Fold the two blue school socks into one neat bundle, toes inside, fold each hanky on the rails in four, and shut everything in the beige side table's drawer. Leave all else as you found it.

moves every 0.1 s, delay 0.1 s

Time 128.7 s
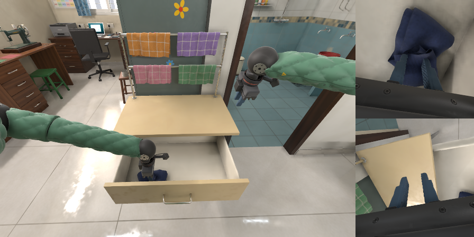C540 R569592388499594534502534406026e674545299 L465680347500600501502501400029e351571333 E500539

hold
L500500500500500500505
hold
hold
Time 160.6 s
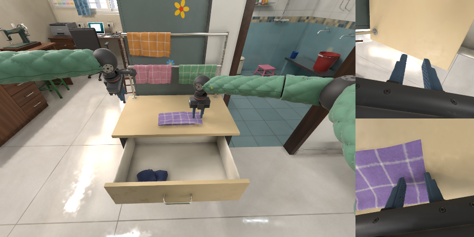C540 R530639418497600500600503505036e631557343 L432596407499592539502539408030e332533310 E500539

hold
R501500499
R501501499
R500502499
R500502499
R500502499
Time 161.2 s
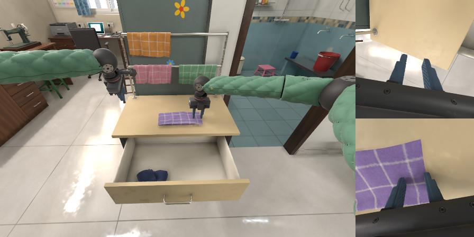C540 R530640418497600500600503505036e631558344 L432596407499592539502539408030e332533310 E500539

R501502499
R501502499
R501502499500500500496
R500502499
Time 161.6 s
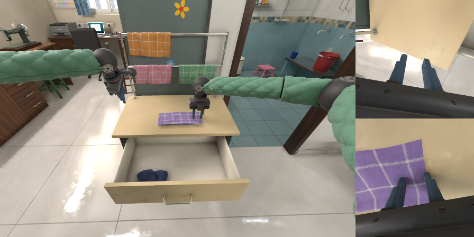C540 R530641419497600500600503505036e631558344 L432596407499592539502539408030e332533310 E500539

R499502499500500500492
R498502499
R498502499500500501494
R498501499
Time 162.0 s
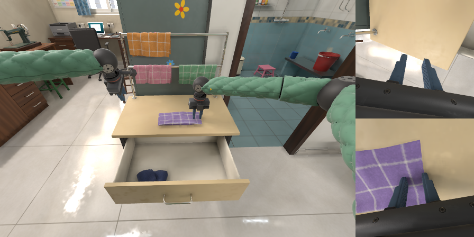C540 R530641419498600500600502505022e630558344 L432596407499592539502539408030e332533310 E500539

R498501498500500500497
R498501498
R498501498500500501495
R498501499500500501500
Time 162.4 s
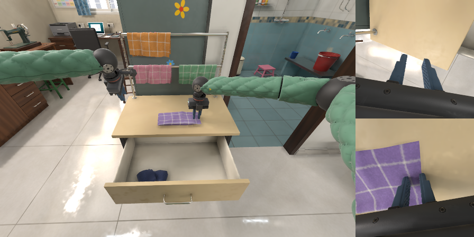C540 R529641418498600500600502505014e630558344 L432596407499592539502539408030e332533310 E500539

R498502499500500500496
R498501499
R498501499500500501497
R498501499
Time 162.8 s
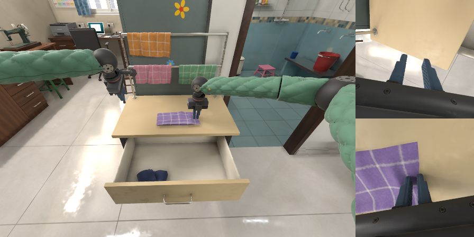C540 R528641419498600500600502505006e629558345 L432596407499592539502539408030e332533310 E500539

R498502498500500500497
R498501498
R498501498
R498502499
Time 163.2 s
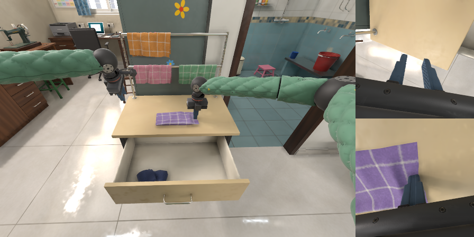C540 R527641418498600500600502505000e628558345 L432596407499592539502539408030e332533310 E500539

R498502499
hold
R500501499
hold
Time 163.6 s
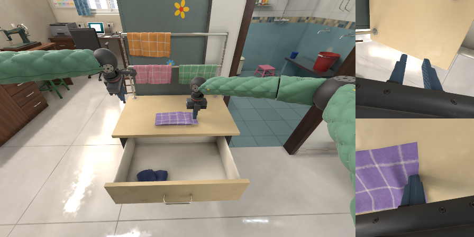C540 R526641418498600500600502505000e628558345 L432596407499592539502539408030e332533310 E500539

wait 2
R501500499
R501497499
R501494499
R501492499501500500507
R502491499501500499500
R501490498500500499527
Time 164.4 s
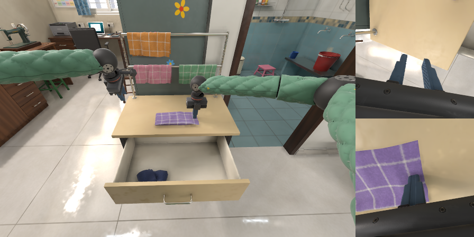C540 R526639418498600500600502505000e628557345 L432596407499592539502539408030e332533310 E500539

R500491499
R499492499500500499515
R498493500
R498493499
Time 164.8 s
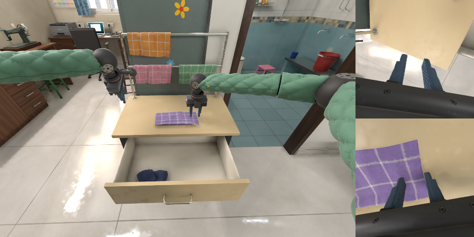C540 R526636418500600500600500505040e627555346 L432596407499592539502539408030e332533310 E500539

hold
hold
R501499499
hold
R500499499
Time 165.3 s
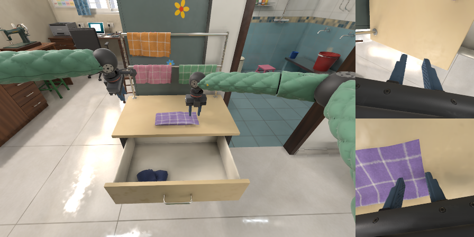C540 R526635418500600500600500505040e627555346 L432596407499592539502539408030e332533310 E500539

R499501499
R498504499
R497507498
R496507498
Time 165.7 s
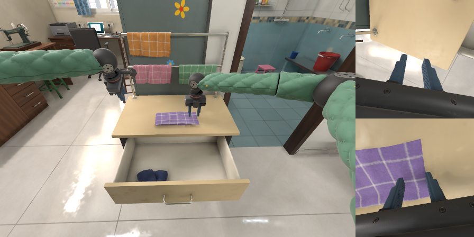C540 R525637418500600500600500505040e627556346 L432596407499592539502539408030e332533310 E500539

R496507498
R497505498
R499503498
R500500499
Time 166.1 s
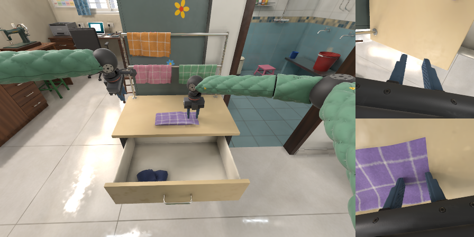C540 R523639418500600500600500505040e625557347 L432596407499592539502539408030e332533310 E500539

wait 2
R501499499
R501501499
R501502499
R501502499
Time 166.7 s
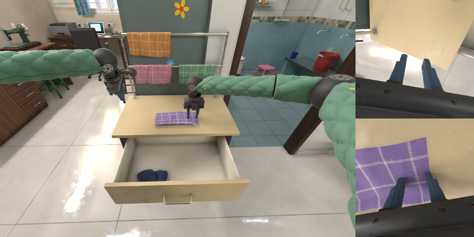C540 R523640418500600500600500505040e625558347 L432596407499592539502539408030e332533310 E500539

R500501499
R500502499
R501502499
R501502499500500500497
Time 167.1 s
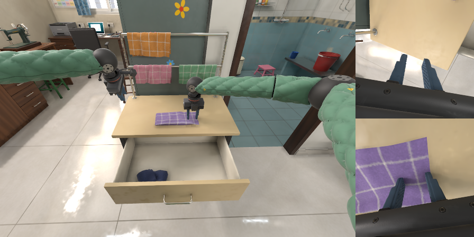C540 R523641418500600500600500505040e625558347 L432596407499592539502539408030e332533310 E500539

R501502499500500500490
R501502499500500501504
R501502499500500501509
hold
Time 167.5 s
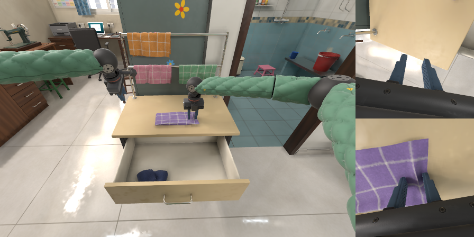C540 R523641418500600500600500505041e625558347 L432596407499592539502539408030e332533310 E500539

hold
hold
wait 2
R501502499500500500500
R501501499500500499500
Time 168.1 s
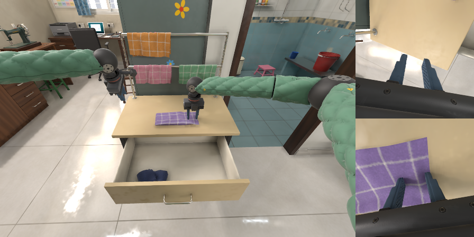C540 R523641418500600500600500505039e625558347 L432596407499592539502539408030e332533310 E500539

hold
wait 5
R501502499
hold
R501502499500500499495
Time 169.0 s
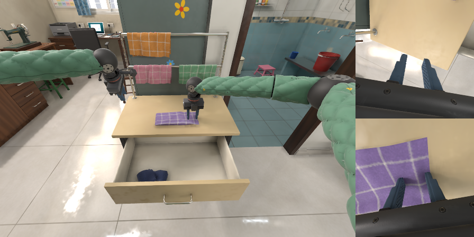C540 R523641418501600500600499505039e625558348 L432596407499592539502539408030e332533310 E500539

R500502499
R499502498500500500490
hold
R500502498500500500497
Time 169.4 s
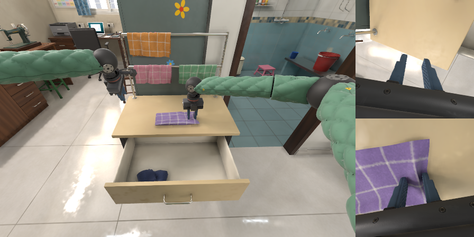C540 R522641418501600500600499505029e624558348 L432596407499592539502539408030e332533310 E500539

R499502498
R499502499500500500496
R498502499
R499502498500500500496
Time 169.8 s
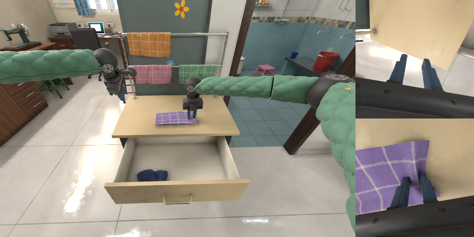C540 R522641418501600500600499505022e623558348 L432596407499592539502539408030e332533310 E500539

R498502498
R499502498500500500496
R498502498
R499502498500500500496
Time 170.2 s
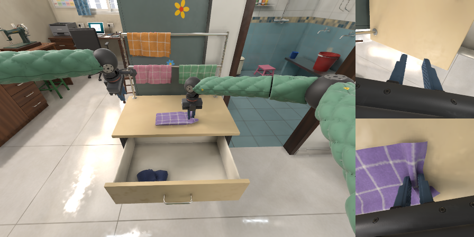C540 R521641418502600500600498505015e623558348 L432596407499592539502539408030e332533310 E500539

R498502498
R498502498500500500497
R498502498
R498502499500500500495
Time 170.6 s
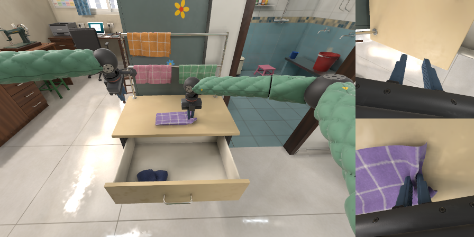C540 R520641418502600501600498505010e622558349 L432596407499592539502539408030e332533310 E500539

R498502499500500500495
R498502498
hold
R499502498
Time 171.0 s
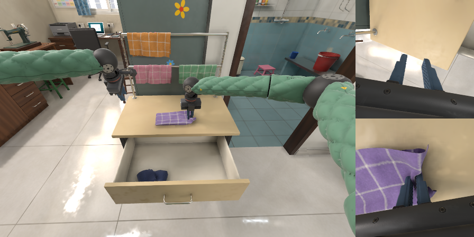C540 R519641418502600501600498505009e622558349 L432596407499592539502539408030e332533310 E500539

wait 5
R499499498
R499497498499500501500
R498493498
R498488499500500501500
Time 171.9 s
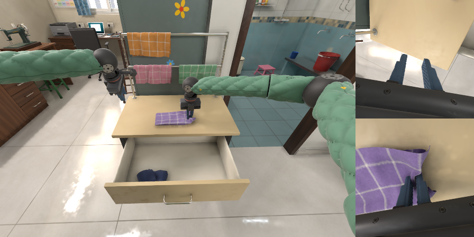C540 R519640418501600500600499505009e621558349 L432596407499592539502539408030e332533310 E500539

R496484499500500501500
R496484498
R494485498500501499500
R493486499500501498500
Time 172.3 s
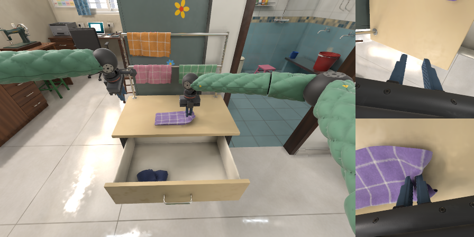C540 R517635417501600500600499505009e621555349 L432596407499592539502539408030e332533310 E500539

R491486500500500497500
R491486499500500497500
R490487498501500497500
R490488498501500497500
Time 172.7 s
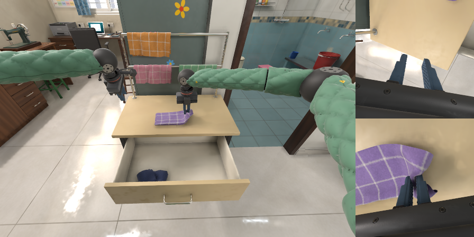C540 R513630418505600500600495505009e616552351 L432596407499592539502539408030e332533310 E500539

R490488498500500497500
R489488499500500496500
R489489499500500495500
R489490499500500495500
